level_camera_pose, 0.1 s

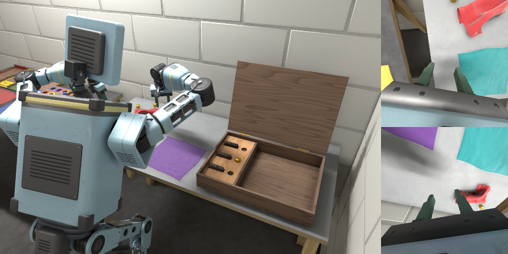R -175 735 1310, -2 98 18, -100 0 -8, 49. L -523 740 1384, 13 98 12, 70 0 -72, 49. Base. Camera 891, -2 56 83, 100 3 0
R456684578498598518400500492049 L369685596513598512570500428049 B500500500

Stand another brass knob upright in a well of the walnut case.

R457684577498598518400499492049 B501517516
